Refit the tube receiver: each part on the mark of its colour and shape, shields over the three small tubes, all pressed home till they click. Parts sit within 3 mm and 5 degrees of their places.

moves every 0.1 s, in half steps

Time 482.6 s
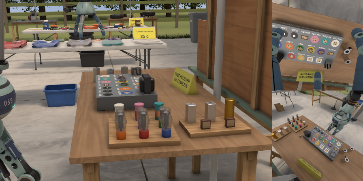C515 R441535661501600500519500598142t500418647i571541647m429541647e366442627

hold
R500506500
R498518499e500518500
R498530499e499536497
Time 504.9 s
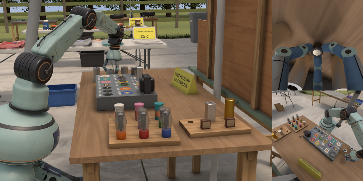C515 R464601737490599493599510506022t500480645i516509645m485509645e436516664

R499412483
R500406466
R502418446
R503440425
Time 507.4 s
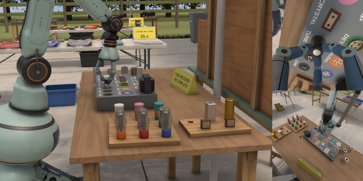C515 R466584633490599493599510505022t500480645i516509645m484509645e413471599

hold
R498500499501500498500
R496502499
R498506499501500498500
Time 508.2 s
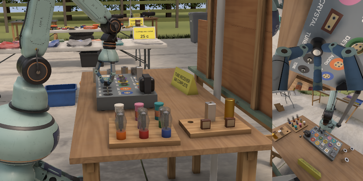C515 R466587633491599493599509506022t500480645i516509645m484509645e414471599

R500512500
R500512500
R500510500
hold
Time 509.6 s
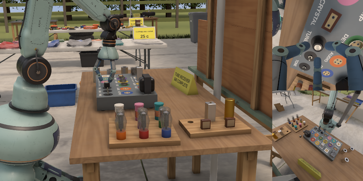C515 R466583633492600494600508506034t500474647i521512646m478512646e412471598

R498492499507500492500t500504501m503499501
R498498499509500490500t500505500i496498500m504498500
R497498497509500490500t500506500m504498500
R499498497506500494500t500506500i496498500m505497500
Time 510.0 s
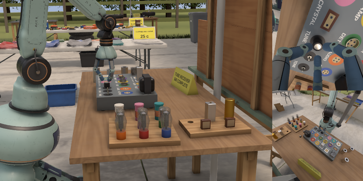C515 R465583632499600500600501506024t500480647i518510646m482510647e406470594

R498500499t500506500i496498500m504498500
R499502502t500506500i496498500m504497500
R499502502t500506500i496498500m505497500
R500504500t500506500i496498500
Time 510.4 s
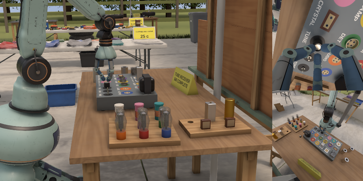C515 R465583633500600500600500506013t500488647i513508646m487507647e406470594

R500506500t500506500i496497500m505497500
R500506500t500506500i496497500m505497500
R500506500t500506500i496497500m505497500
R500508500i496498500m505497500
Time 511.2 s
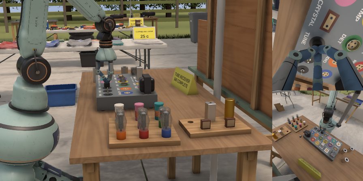C515 R465585633500600500600500506000t500494647i507505647m494504647e407470595

R498526499t500514492i485491489m517490489
R500528500t500515492i484490489m518489488
R500532500
R502532501
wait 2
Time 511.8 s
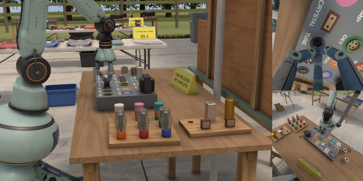C515 R465585633500600501600500506000t500496646i506505646m495505646e407470595

R502510501t500511494i487491491m514490491
R503488499t500499498i498498496m503497496
R508472494500494500500t500486500i510505500m489505500
R516460488501486498500t500493500i504502501m495502500
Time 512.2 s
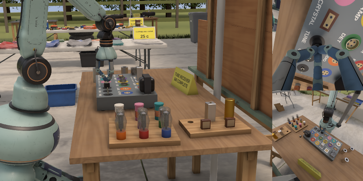C515 R466582632499600500600501507002t500492646i508505645m493504645e406470594

R529464480501476498500t500484501i513508502m486508502
R540472473500468500500t500484500i515508501m485508501
R545476470500464500500
R545478470500462500500t500492500
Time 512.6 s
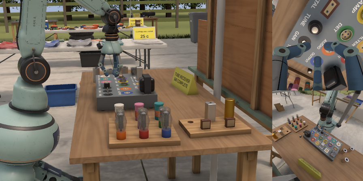C515 R474576627500600501596500529037t500473646i523513647m478513647e405470595

R543484470500462500500
R545486470500462500500i501501500
R545486470498464499500
R545486470498464499500
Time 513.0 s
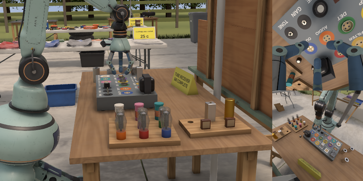C515 R483572620500600500584500554044t500470647i526515647m474515647e409470597

R545486470500462500500
R545488470500462500500
R543488470501462498500
R545488470501462498500
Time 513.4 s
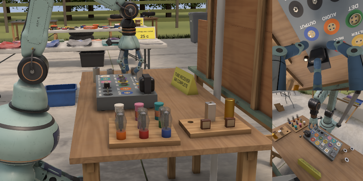C515 R493569613500600500565500576044t500470647i526515647m474515647e415471598

R545488470500462500500
R546490468500462500500
R546492468501464498500
R545494470499464497500
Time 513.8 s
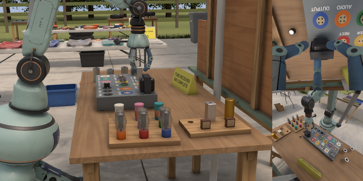C515 R503567606500600501541499591044t500470647i526515647m474515647e422473598

R545496470498462499500
R545500470500462500500
R543508470500464500500
R545516470501462498500
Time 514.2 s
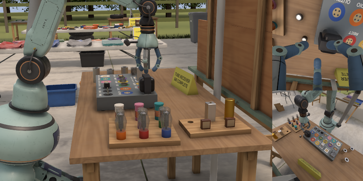C515 R512567600499600500515500599044t500470647i526515647m474515647e430477598

R545526470501462498500
R545538470500464500500
R543560470500466500500
R540580473501468498500
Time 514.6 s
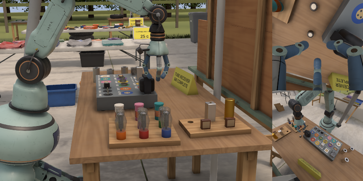C515 R522576593499600501487499599044t500470647i526515647m474515647e441482596

R528594479499476497500
R516596488499484497500
R508578494
R503554497500498500500
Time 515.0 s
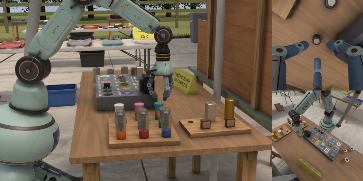C515 R527595590500600500474500597044t500470647i526515647m474515647e451489595

R500528500
R499510502
hold
hold
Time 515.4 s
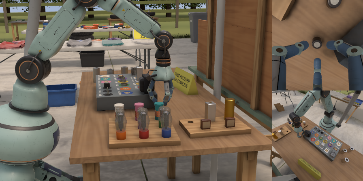C515 R527599590500600500474500597044t500470647i526515647m474515647e453490595

R501510498
R499520496501498498500t500505500i496498500m505498500
R499528496
R499528497t500505500i496498500m505498500
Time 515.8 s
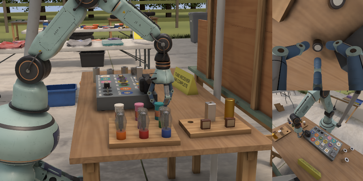C515 R527602589500600500473500596038t500474647i524514647m477513647e454491595

R500526500t500502499m502499499
R500522500t500506498i493496497m507496497
R500514500t500502499i497498499m503498499
Rt500506498i492495497m508495497
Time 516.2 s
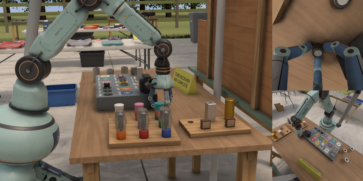C515 R527607589500600500473500596026t500479645i518511645m482511645e456493594

Rt500509497i488493495m512493495
R500500500t500511496i487493494m513492494
Ri487493494m513493494
Rt500510496i488493494
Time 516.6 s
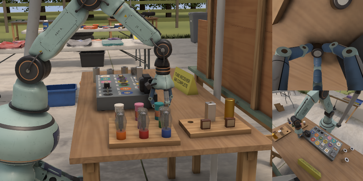C515 R527607589500600500473500596022t500481645i516509645m484509645e456493594

hold
hold
R500482500
R500462500
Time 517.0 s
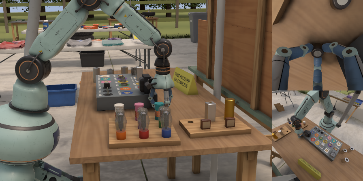C515 R527606589500600500473500596021t500481645i516509645m484509645e455492594

R496436501
R492414504
R485402508
R477402512
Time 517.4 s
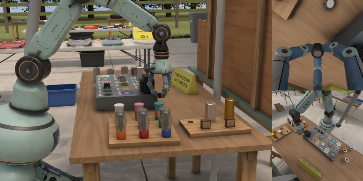C515 R525588590501600500473500596021t500481645i516509645m484509645e447486595

R463408518
R448416523499500502500
R431434533
R418456539
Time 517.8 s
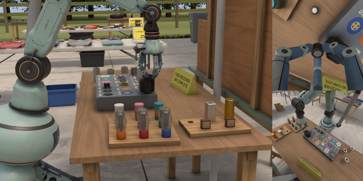C515 R514571595501600500473500596021t500481645i516509645m484509645e432477597

R409482542
R406502544
R406518544
R409526542
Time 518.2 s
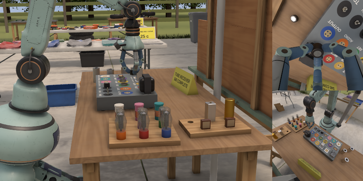C515 R494570605501600500473500596021t500481645i516509645m484509645e415471598

R409530542
R409532540
R415538538
R424542535
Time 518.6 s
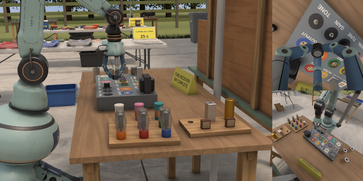C515 R475577614501600500473500596021t500481645i516509645m484509645e402469595

R448542525500500500500
R473536512
R490522505
hold
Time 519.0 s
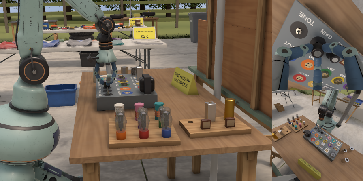C515 R467585618501600500473500596021t500481645i516509645m484509645e401469594

hold
hold
hold
R500502500502500501500m513494493
R500502500504500499500
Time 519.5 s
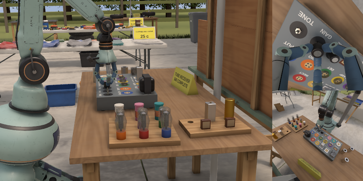C515 R467585618501600501473500596021t500481645i516509645m484509645e401469594

hold
R500500500503500499500
R500502500503500497500
R500502500503500497500
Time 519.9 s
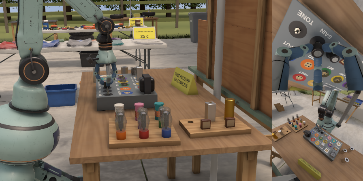C515 R467585618502600503473498596021t500481645i517509645m485509645e400469594

R500502500504500499500
R500502500504500499500
hold
R500502500503500499500
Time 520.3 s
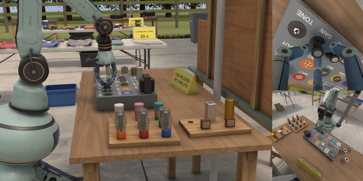C515 R467585618503600505473496596021t500481645i517509645m485509645e400469594

R500506500503500499500
R500508500
R500510500
R500512500
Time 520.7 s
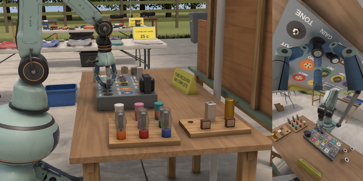C515 R467587618503600507473495596021t500481645i517509645m485509645e401469594

R500510500
R500510500
R500510500
R500508500
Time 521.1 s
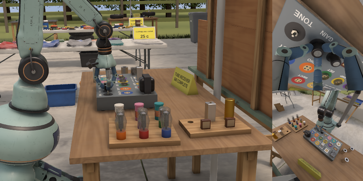C515 R467589618503600507473495596021t500481645i517509645m485509645e402469595

hold
Ri488494494m512493493
hold
hold
Rt500504498i494497497m506496497
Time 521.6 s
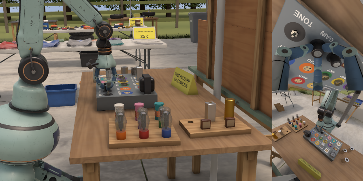C515 R467589618503600506473495596021t500481645i516509645m485509644e402469595

R500500500t500499500i500499500m501500500
R500498500t500498500i502501500m498501500
R500496500t500496500i503502500m497502500
R500490500t500494500i505503500m494503500
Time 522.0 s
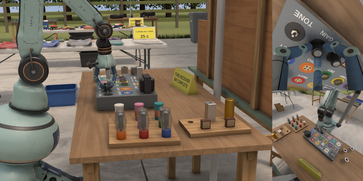C515 R467589618503600506473495596027t500478645i519511645m482511645e402469595

R502480501t500494501i506504501m493504501
R500474500t500495501
R500472500t500502501i499499501m501499501
R500480500495500503500t500503501i498499501m502498501
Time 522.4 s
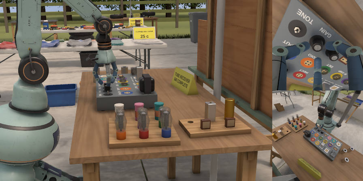C515 R467583618503600506473495596036t500474646i523513646m478513646e398469594

R502490501492500504500
R502496501492500506500t500504500i497498500m503498500
R500498500492500506500t500505500i496498500m504498500
Rt500505500i496498500
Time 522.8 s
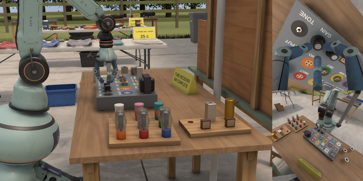C515 R467582618500600500473500596027t500479647i519511646m481511646e400469594

Rt500505500i496498500m504498500
Rt500505500i496498500m504498500
R500502500t500505500i496498500m504498500
R500504500t500505500i496498500m504498500
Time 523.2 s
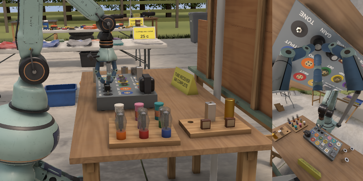C515 R467583618500600500473500596017t500485647i515509646m485509646e401469594

R500504500t500505500i496498500m504498500
R498506499t500505500i496497500m504498500
R498506499t500505500i496497500m504497500
R500508500t500505500i496497500m504497500
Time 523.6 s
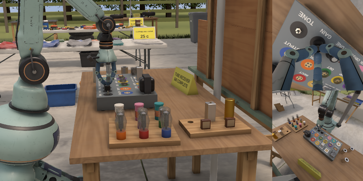C515 R467584618500600500473500596006t500491647i511506647m490506647e401469594

R502510501t500505500i496498500m504497500
R500512500t500504500i495498500m504498500
R500514500i495498500m504497500
R499518502i495497500m505497500
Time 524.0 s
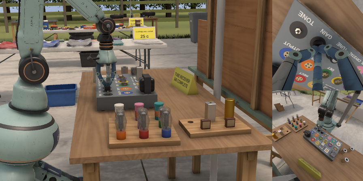C515 R467585618500600500473500596000t500494647i508505647m492504647e402469594

R500524500t500506497i493496496m507496496
R500528500t500511494i487493492m513493492
R498534499t500516491i482490487m518490487
Ri483490489m517490489
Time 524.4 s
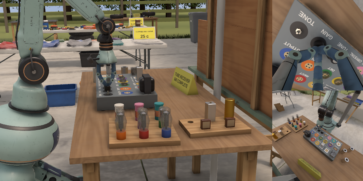C515 R467585617501600500473500596000t500496646i506505646m494505646e402469594

Rt500514493
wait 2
R499510504t500511494i486491491m513491491
R499490502t500499498i497497496m502497496
R503476490499504502500t500485500i510505500m490505500
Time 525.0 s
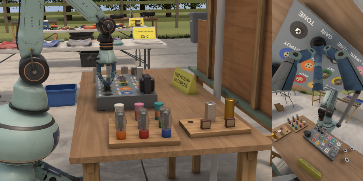C515 R467585618500600500473500596000t500495646i506504646m494505646e402469594

R512470475500510500500t500493500i505502500m495502500
R526480452500518500500t500484501i514508502m486508502
R543492432500526500500t500484500i515509501m485508501
R554502423500532500500
